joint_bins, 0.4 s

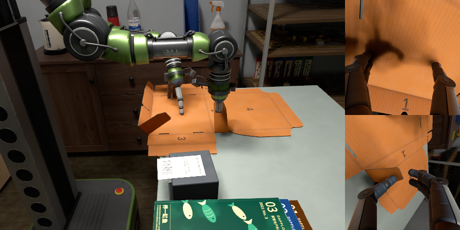R joints -4 23 66 2 -88 -71, 629 -89 106, 18 65 -74, 19 71 68, 24, tips 0 -21 145, 12 21 146, -12 21 146. L joints -12 2 82 38 -67 108, 475 72 17, 0 1 -100, 27 -96 -1, 126, tips 0 74 146, 12 -73 147, -12 -73 147. Torso joints 748. Base. Camera 488 -890 526, -3 86 -51, 100 1 -4

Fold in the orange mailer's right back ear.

115 147 61 128 176 132 53 128 127 128 128 128 128 128 128 128 128 128 128 128 128 128 234 128 129 127 128 128 127 128 128 128 128 128 128 128
